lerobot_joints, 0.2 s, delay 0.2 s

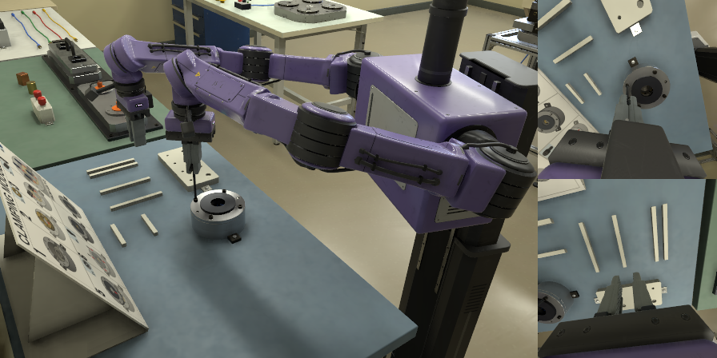R joints 86 39 109 61 -55 -129 -132, 629 -324 123, -1 -1 -100, 32 -95 0, 22. L joints 105 -11 82 54 -36 -110 -10, 515 -124 144, 0 0 -100, -94 33 0, 4. Torso joints 708. Base. Camera 593 786 680, -22 -82 -53, -97 25 2
{"right_j1.pos": 86.0, "right_j2.pos": 39.1, "right_j3.pos": 108.6, "right_j4.pos": 60.7, "right_j5.pos": -54.5, "right_j6.pos": -129.1, "right_j7.pos": -132.4, "right_grip.pos": 23, "left_j1.pos": 105.4, "left_j2.pos": -10.8, "left_j3.pos": 81.6, "left_j4.pos": 53.9, "left_j5.pos": -35.9, "left_j6.pos": -109.6, "left_j7.pos": -10.3, "left_grip.pos": 5, "t1.pos": 708.0, "forward.pos": 0.0, "left.pos": 0.0, "turn_left.pos": 0.0}

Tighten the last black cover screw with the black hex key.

{"right_j1.pos": 86.0, "right_j2.pos": 39.1, "right_j3.pos": 108.6, "right_j4.pos": 60.7, "right_j5.pos": -54.4, "right_j6.pos": -129.2, "right_j7.pos": -132.3, "right_grip.pos": 23, "left_j1.pos": 112.2, "left_j2.pos": -12.5, "left_j3.pos": 70.6, "left_j4.pos": 53.8, "left_j5.pos": -26.3, "left_j6.pos": -102.5, "left_j7.pos": 39.6, "left_grip.pos": 0, "t1.pos": 707.3, "forward.pos": 0.0, "left.pos": 0.0, "turn_left.pos": 0.0}
